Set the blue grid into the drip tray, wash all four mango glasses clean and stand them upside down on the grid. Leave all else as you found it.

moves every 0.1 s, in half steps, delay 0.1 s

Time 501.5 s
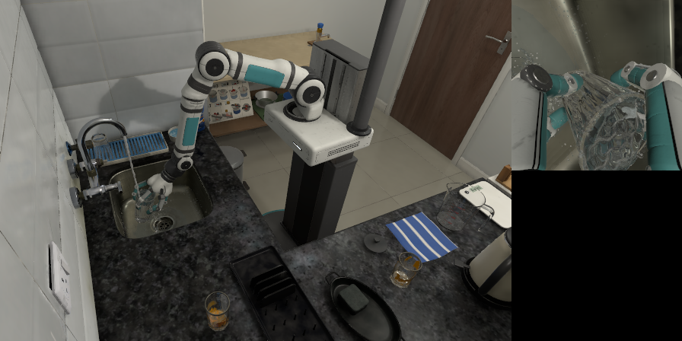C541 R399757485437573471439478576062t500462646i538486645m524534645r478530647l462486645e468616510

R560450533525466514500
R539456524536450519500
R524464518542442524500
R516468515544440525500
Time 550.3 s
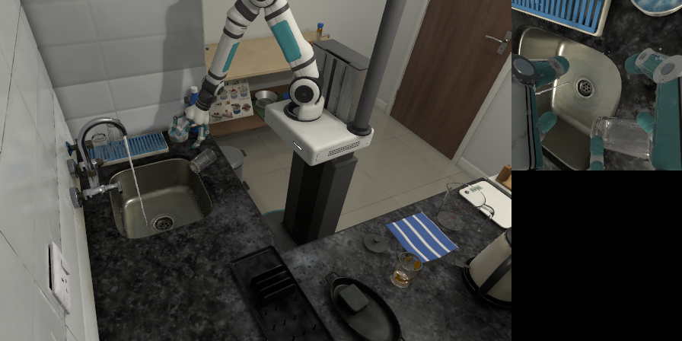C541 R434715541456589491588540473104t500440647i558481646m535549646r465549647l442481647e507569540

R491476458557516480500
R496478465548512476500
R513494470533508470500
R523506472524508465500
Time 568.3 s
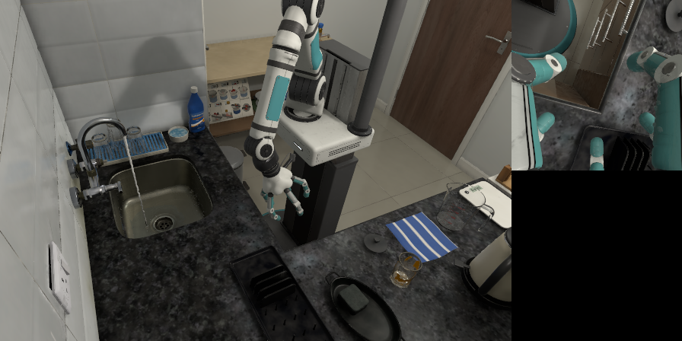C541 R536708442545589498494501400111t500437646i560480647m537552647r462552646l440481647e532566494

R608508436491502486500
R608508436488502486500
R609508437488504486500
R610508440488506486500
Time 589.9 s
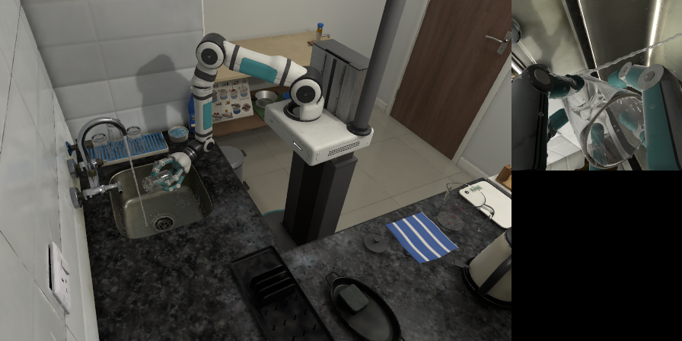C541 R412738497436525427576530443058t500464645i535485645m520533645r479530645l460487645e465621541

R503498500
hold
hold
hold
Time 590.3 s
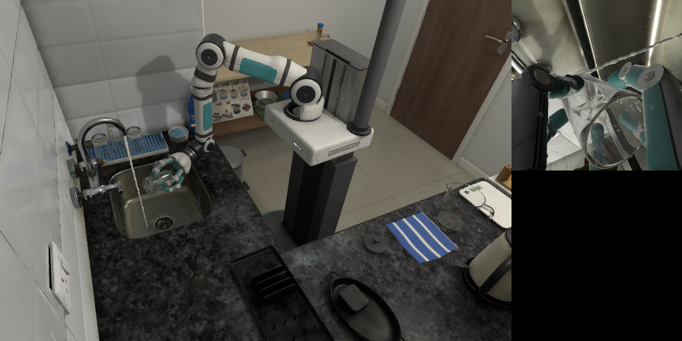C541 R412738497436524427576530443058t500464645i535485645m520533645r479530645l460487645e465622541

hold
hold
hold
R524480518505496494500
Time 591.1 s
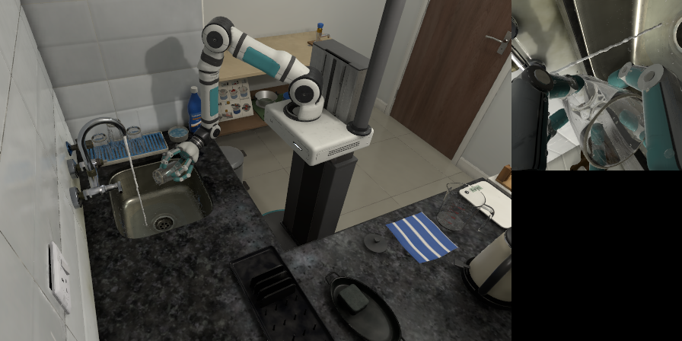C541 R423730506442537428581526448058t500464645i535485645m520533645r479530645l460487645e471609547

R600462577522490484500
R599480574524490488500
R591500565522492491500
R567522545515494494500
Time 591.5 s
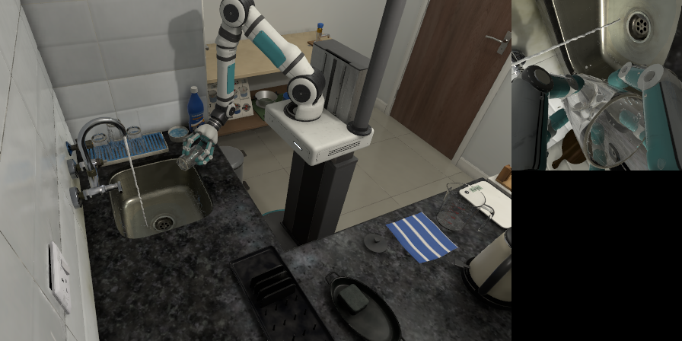C541 R444725522451554432587525457058t500464645i535485645m520533645r479530645l460487645e486591558

R536538525508496496500t500526488i467515483m481468482r521470481l536511483
R514538511504498498500t500523490i470513486m483471485r519473484l532510486
R503530502t500521491i473512488m485474487r517475486l530509488
R503516500t500520492i475512489m486475489r516477488l528509489
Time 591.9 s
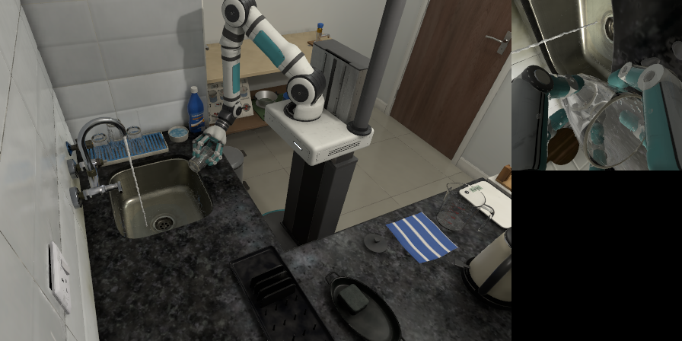C541 R451732527454559434588525460058t500464645i535485645m520533645r479530645l460487645e487593565

Rt500519493i476511490m487477490r515479489l526508490
Rt500518493i477511491m488478491r515480490l525508491
Rt500517493i478511491r514480490l524507491
Rt500516494i480510492m489479492r513481491l522507492
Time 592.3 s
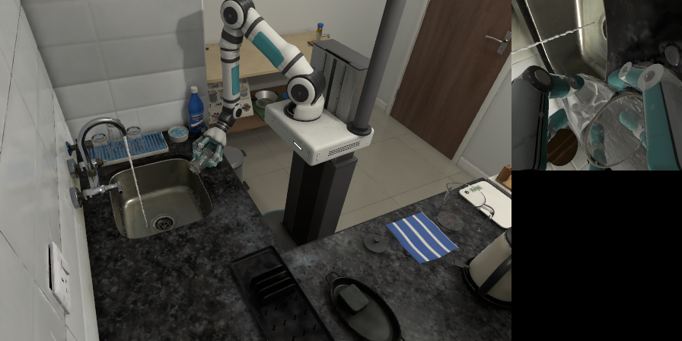C541 R451734527454559434588525460059t500464646i536485645m520533645r479530646l460487645e486595565

Rt500515494i481510493m490480492r512482492l521506493
Rt500515495m490481493r512483493l520506494
Rt500514495i482509494m490482493
Rt500509497i488506496m493488496r508489496l513504497
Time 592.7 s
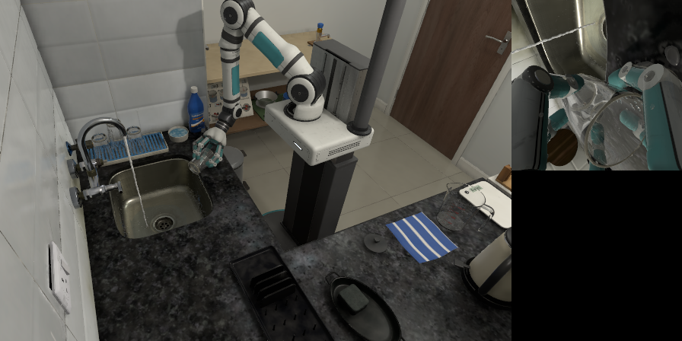C541 R451734527454559434588525460059t500464646i536485645m520533646r479530646l460487646e486595565

Rt500502499i497502499m498497499r502497499l503501499
R502496501t500499500i500500499m501500500r500500499l500500499
R502494501i501500500l499500500
R502494501t500499500m500500499r500500499
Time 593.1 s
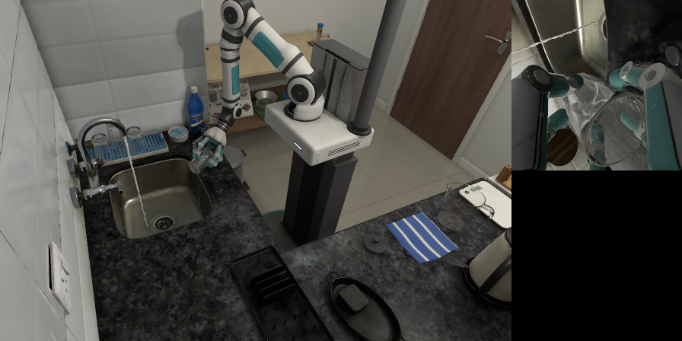C541 R451733527454559434588525460062t500462646i537484645m521535646r478532646l459487645e486595565

R503494500m501500500r499501500l498499500
R503494500t500497500i503499500m502502500r498503500l496499500
R503494500t500491499i508499500m506506500r494507500l492497500
R503494500t500488500i514499501m509509501r493509501l489496501
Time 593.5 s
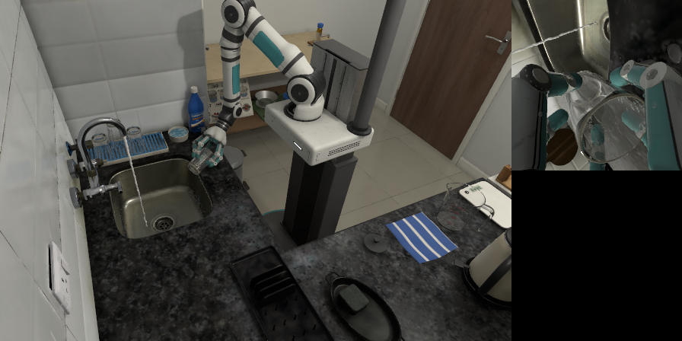C541 R451732527454559434588525460066t500460646i540483646m523536646r477533646l457486646e487594565

R503494500t500487501i518498501m509509501r492510501l488496501
R500494500t500487501i518498500m509509501r492510501l488496501
R500494500t500488500i514497500m509509500r492510500l489496500
R502494501i514497500m509509500
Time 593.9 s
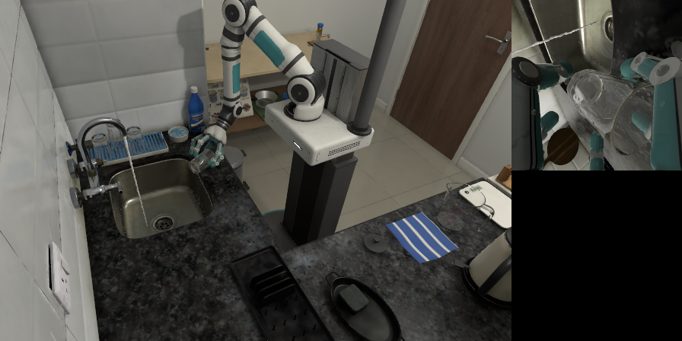C541 R451731527454559434588525460095t500444647i553482646m532546647r468544647l443482647e488593565

R502496501i513498500m508509499l497499500
R502496501i512498499m507508499
Rm507506499l502501500
R507496508m506505499
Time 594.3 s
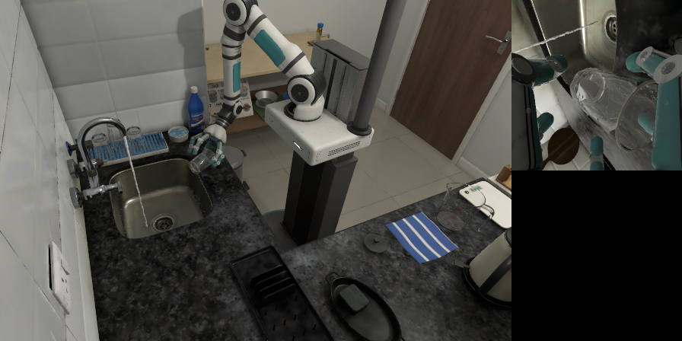C541 R452730527454559434588525460109t500438646i560480647m537552646r464550647l439480647e488592564

R523492530l502501500
R533484552503500500500t500502500i500501500m500499500r501499500
R531476566507498498500i495502501m497496501l503501500
R509466562517496498500
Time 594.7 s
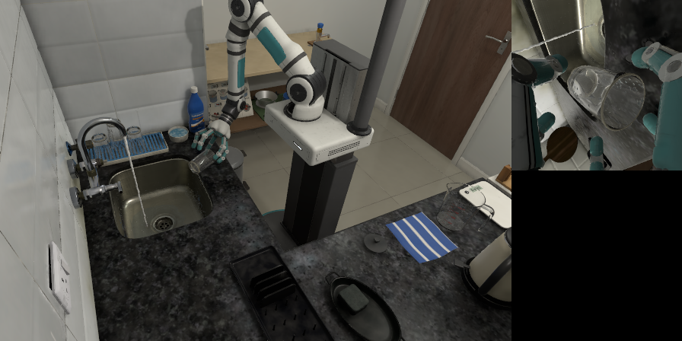C541 R456728535454560435588526461111t500439646i565479646m540554646r464550647l440481647e493590569

R460454547535498496500i494501500m496495500r501499500
R417446531550504497500i499500500m499499500l501500500
R401452506558512499500t500504500i495501500m496496500r504494500l506502500
R404462488563518499500t500500501i498501500m499499500r500499500l501500500
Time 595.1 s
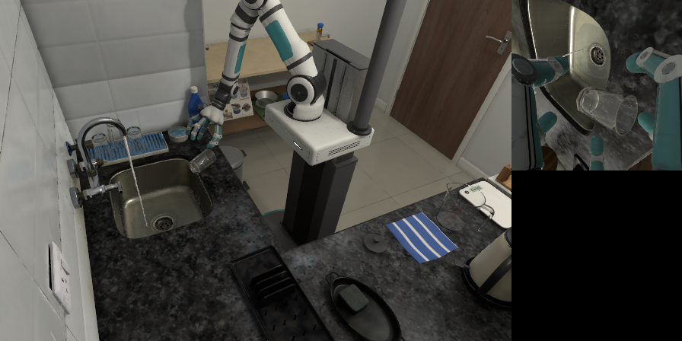C541 R445718545455577455589534468105t500440646i559481647m537550646r465549647l443482647e503576559

R436474469559518494500t500499500
R477486450555518483500t500498500r498502500l498499500
R497488448554516478500r499502500
R493476455557514480500
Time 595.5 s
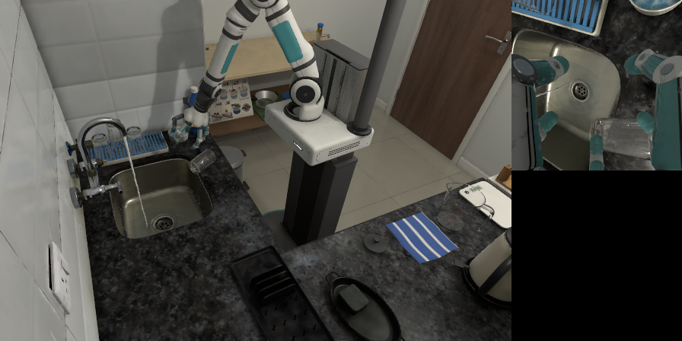C541 R434714539459591498588539473103t500440647i557482647m535548646r465548647l444482647e508568537

R494476465553512479500
R506490469538510473500l499500500
R520504470526508465500
R524510471521508461500
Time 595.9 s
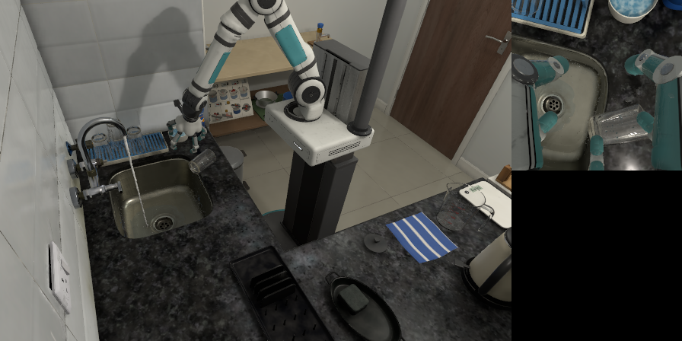C541 R435711532477592532593531478104t500440647i557482647m535549646r465548647l443482647e506569523

R531522461521512448500
R538534449521516436500
R534536451518516439500
R525530464516514452500
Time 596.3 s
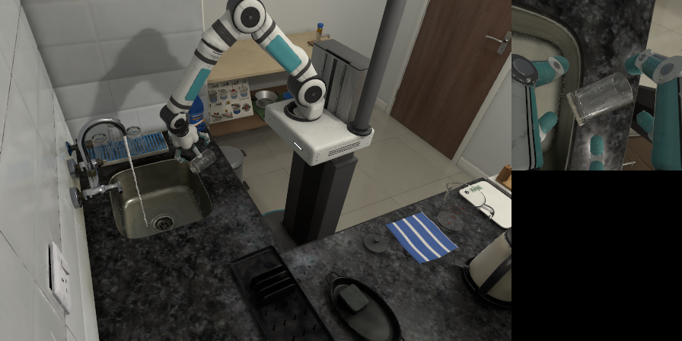C541 R443717522518587547596496472104t500440647i557482647m535549646r465548647l443482647e493579513

R515518484510510473500
hold
R502498504501502498500
hold
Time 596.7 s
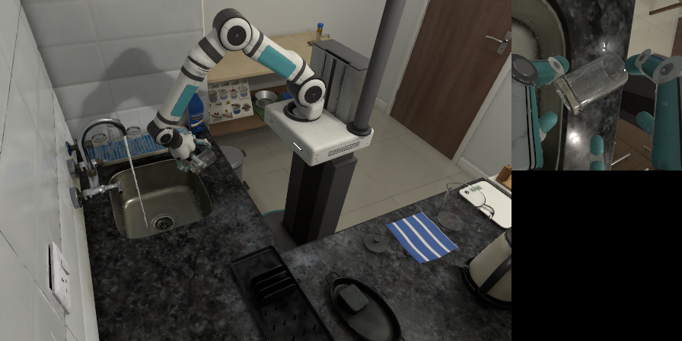C541 R446720518535579551592481466104t500440647i557482647m535549646r465548647l443482647e484591507

hold
hold
hold
hold
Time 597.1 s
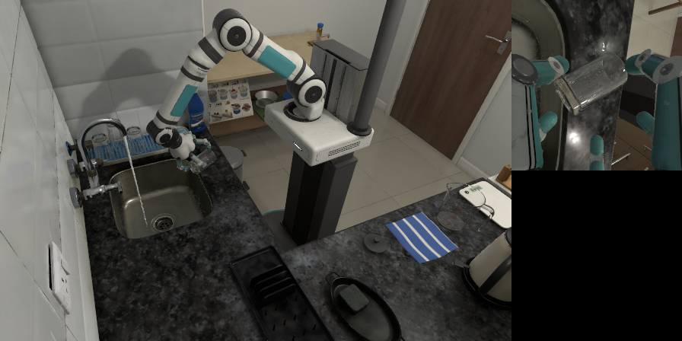C541 R446720518536578551592481465104t500440647i557482647m535549646r465548647l443482647e484591507

R502500504
hold
hold
R500498503
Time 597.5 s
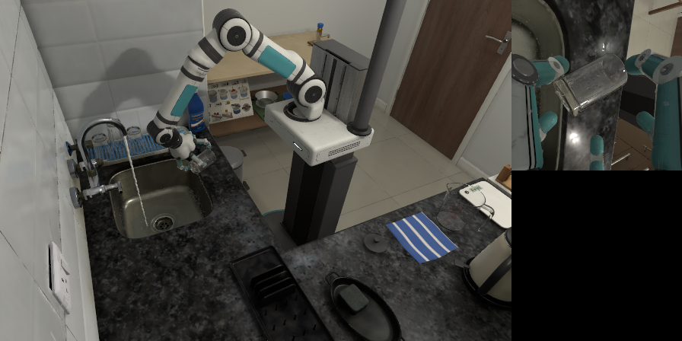C541 R446720519535578551592481465104t500440647i557482647m535549646r465548647l443482647e484591507

hold
hold
hold
R504524508504502498500
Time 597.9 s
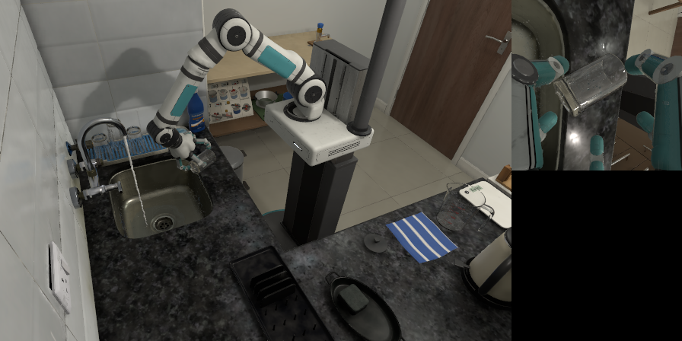C541 R445720519535578551592481465104t500440647i557482647m535549646r465548647l443482647e484591508

R506548515506502495500
R510556517508500493500
R508550516508500496500t500502500i498500500m499499500r501499500l502500500
R510542513508500496500t500505500i495501500m497496500r503496500l505501500
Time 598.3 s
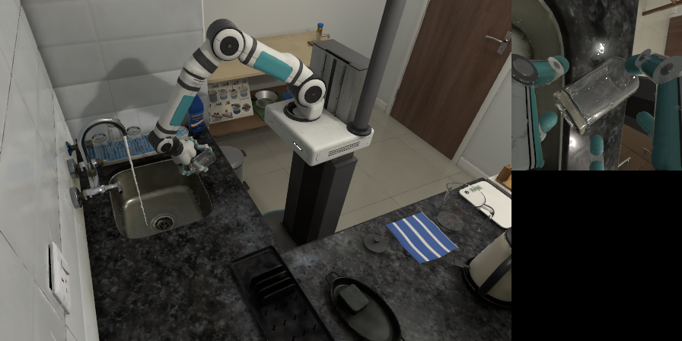C541 R447730522539574554591479463104t500440647i557482647m535549646r465548647l443482647e479598506

R507532510505500496500t500509500i492502500m495493500r505493500l508502500
R505516506t500511500i490503500m493491500r507491500l510503500
Rt500511500i489504500m493490500r507490500l511504500
R502498501t500511500i489504500m500501500r507490500l511504500
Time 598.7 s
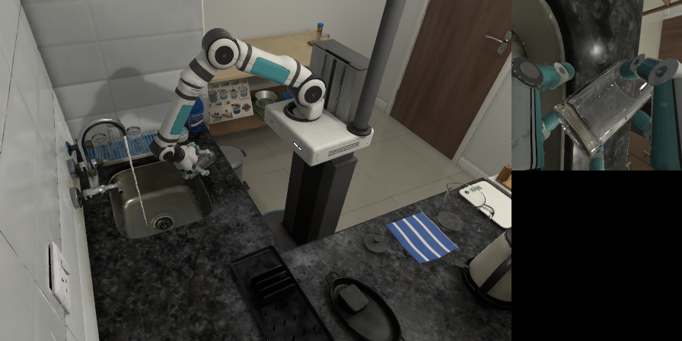C541 R448735524541572557590479462086t500450647i549484647m531542647r470541647l451484647e475605505

Rt500511500i489504500m501502500r507490500l499500500
Rt500512500i501500500r507490500l499500500
Rt500502499i495501498m497496499r502498499l506501498
Rt500508496i482505494m489483496r508489494l521506494
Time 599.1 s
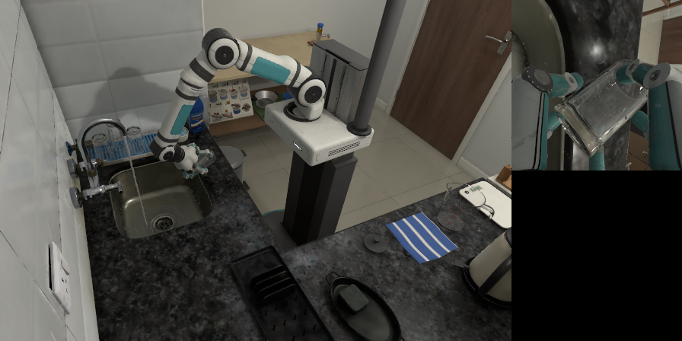C541 R448735523541572557590479462070t500464647i546485647m531543647r477532647l452485647e475605505

Rt500517491i467511487m480471489r517477486l535511487
Rt500525487i458514479m474464481r522469479l543514479
Rt500523489i458516479m475464482r520471481l537513482
Ri460519480m478464483r518470482l533511484
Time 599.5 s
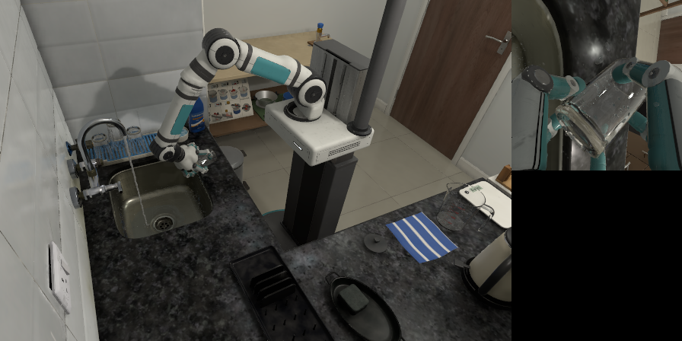C541 R448735524541571557590479462062t500466644i541482646m525541645r481530644l462488645e475605505

Ri463521480m481464483
Ri464522480m482463483r517469481l533510484
Ri464523480m483463483r516469481
hold
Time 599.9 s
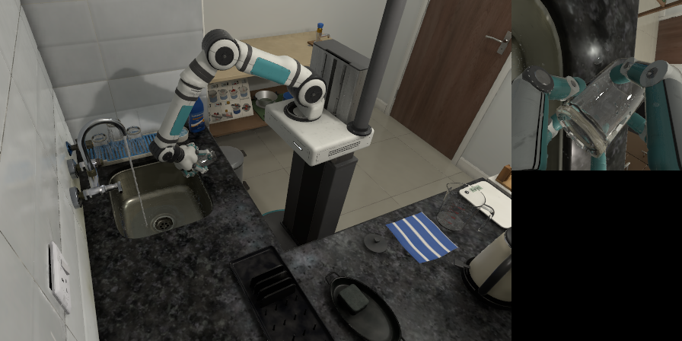C541 R448734524542570558590478462062t500467644i540481646m524541645r481530644l462488645e475605505

Rt500521490i464525480m484462483r516468482l532509485
hold
Ri465526480m485461483r515468482
hold
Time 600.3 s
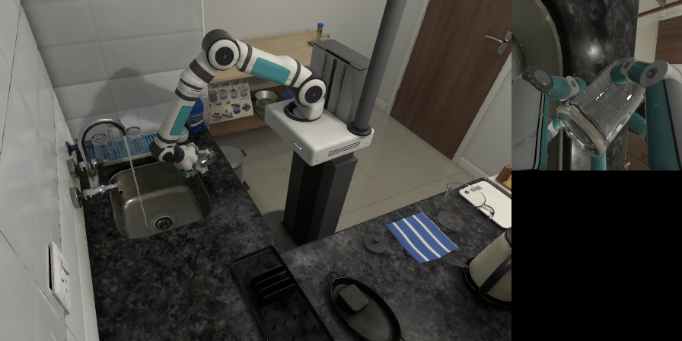C541 R448734524542570558590478462062t500467644i540481646m524541645r481530645l462488645e475605505

Ri465528479m486460483
R500494500491500506500i465529479r514467481
R498464496484500511500m487459482
R490438497480502520500
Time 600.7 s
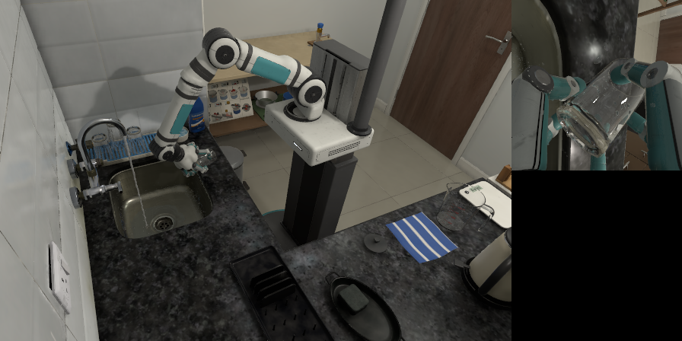C541 R448733523541572557590479462061t500467644i540483646m524539645r481530645l464488645e475604505

R479420504482512531500i468526479m489463483r515467481l529509486
R466420519490526540500t500522489i470523480m490466484l527509487
R453434537500542550500
R440452550507552555500
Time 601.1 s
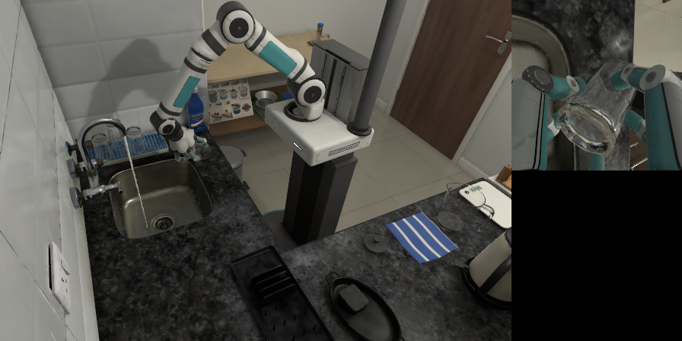C541 R442718525527585545587498451058t500466644i537487645m522535645r479529645l465488644e486587512

R435464557507558555500m491465484
R437474558508560553500
R436478559508560553500
R435482561505560554500
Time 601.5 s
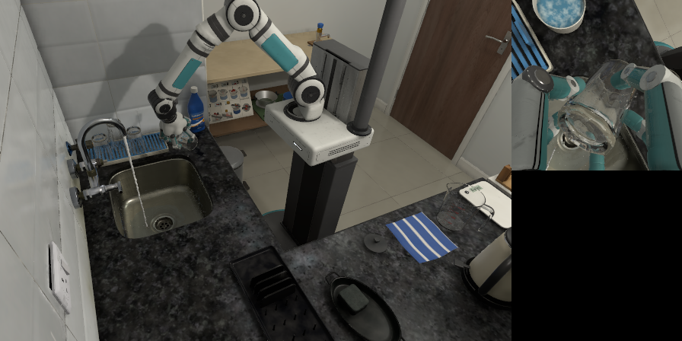C541 R427711537510590542551531420058t500466644i537487645m522535645r479529645l465488644e490580520

R435484564501560553500
R435488564499562552500i469523480m492465484l526510487
R435492564496562552500
R435496564493562552500
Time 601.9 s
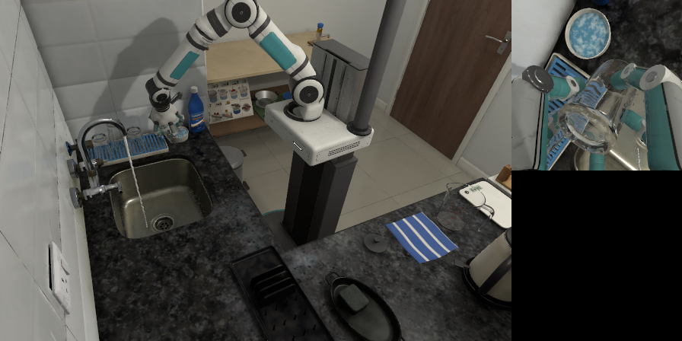C541 R411708551493591541495541409058t500466644i537487645m523535645r479529645l465488644e490580527

R437502565492562551500
R441508563490556547500m493464484l526510488
R449510555489546542500
R466508539490534530500
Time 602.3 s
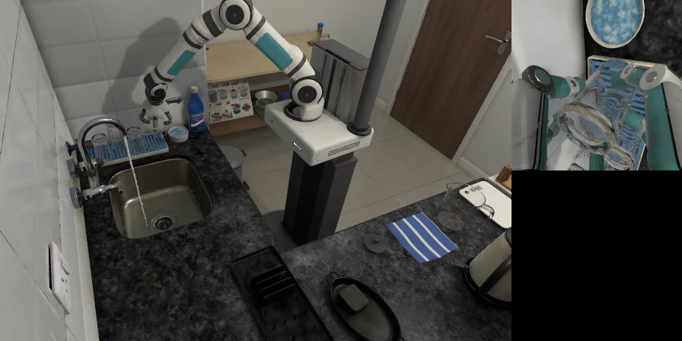C541 R397710565478589541444523420058t500466644i537487645m523535645r479529645l465488644e486584533

R485504516495516514500
R498498503499504504500
R502496497502500501500
hold
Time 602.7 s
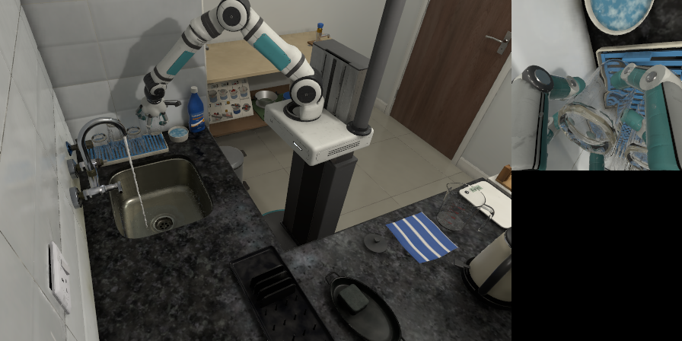C541 R393711569474588541433515427058t500466644i537487645m523534645r479529645l465488644e484586536

R503498500r515467480
hold
hold
R504496498m493464483
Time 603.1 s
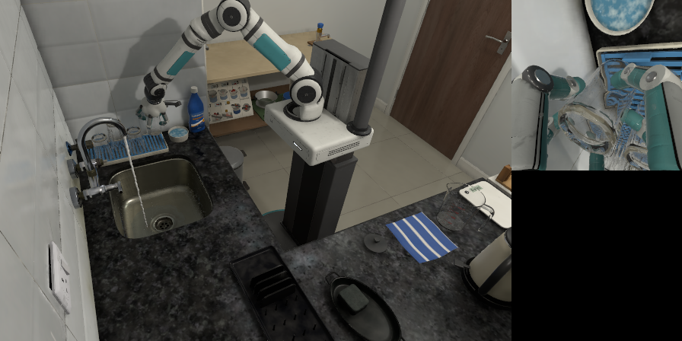C541 R393711569474587541434515427058t500466644i537487645m523534645r479529645l465488644e484586536

hold
hold
hold
hold
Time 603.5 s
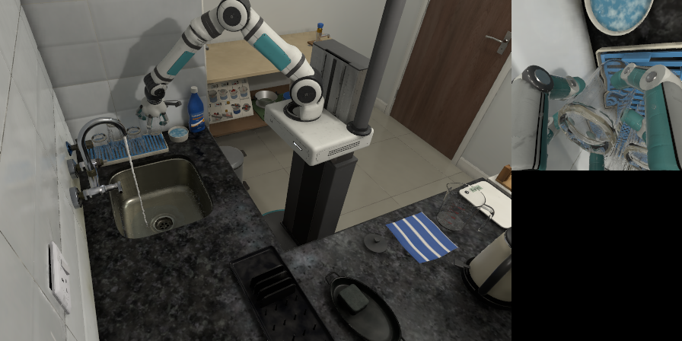C541 R394711568474587541434515427058t500466644i537487645m523534645r479529645l465488644e484586536

hold
hold
R489510494498496499500
R477522490497494498500
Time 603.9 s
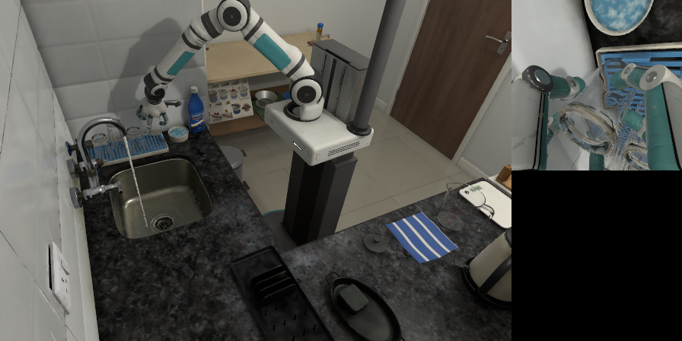C541 R393711568474587541434515426058t500466644i537487645m523534645r479529645l465488644e484586536

R477528490495494496500
R482524491497494498500m494463483r514466480l525510489
R491520496498496499500
R498518499
